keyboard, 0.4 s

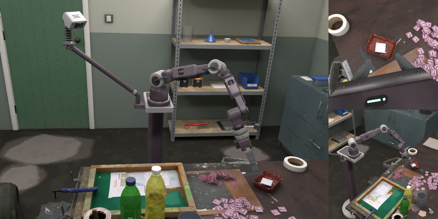R 446 760 1226, 44 88 -19, -18 -13 -98, 81. Camera 852, 1 38 92, 100 -4 0

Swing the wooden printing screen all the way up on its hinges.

> a88 r13 w21 q25 j14 z6
